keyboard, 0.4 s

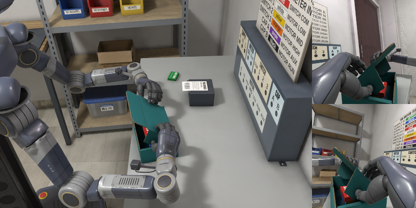R -29 698 729, -30 50 81, 39 -71 58, 39, tips 14 19 124, 21 74 125, 4 73 125, -12 74 122, -27 76 109. L -66 699 920, 3 50 -87, -59 71 39, 39, tips 15 -20 124, 22 -75 126, 4 -73 125, -13 -74 122, -27 -76 109. Base. Camera 1614, -3 61 79, 100 4 0

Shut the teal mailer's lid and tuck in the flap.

R> a4 f10 s11 k9 q7 l9 x4 L> a7 f10 w9 i13 e7 l5 x3 thumb -1 0 1 index -1 1 0
